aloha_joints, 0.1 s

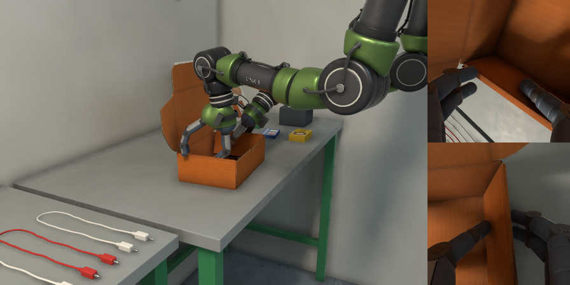R joints -8 -2 91 44 -62 68, 560 -87 48, 56 5 -83, 9 -100 0, 21, tips 0 -17 145, 12 21 146, -12 21 146. L joints -13 8 91 9 -109 38, 542 138 76, 43 17 -89, -81 -35 -46, 53, tips 0 35 145, 12 -34 145, -12 -35 147. Torso joints 710. Base. Camera 39 954 387, 47 -84 -28, -87 -49 -1
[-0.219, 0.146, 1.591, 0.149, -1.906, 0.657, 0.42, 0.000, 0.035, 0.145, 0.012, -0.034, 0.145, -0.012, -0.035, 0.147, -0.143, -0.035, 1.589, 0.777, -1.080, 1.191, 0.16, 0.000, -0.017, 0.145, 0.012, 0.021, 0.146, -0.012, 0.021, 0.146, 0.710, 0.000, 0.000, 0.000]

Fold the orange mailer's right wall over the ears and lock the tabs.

[-0.207, 0.174, 1.494, 0.167, -1.912, 0.648, 0.31, 0.000, 0.035, 0.145, 0.012, -0.007, 0.140, -0.012, -0.036, 0.147, -0.133, -0.032, 1.586, 0.777, -1.089, 1.188, 0.04, 0.000, -0.004, 0.140, 0.012, 0.016, 0.145, -0.012, 0.015, 0.145, 0.709, 0.000, 0.000, 0.000]
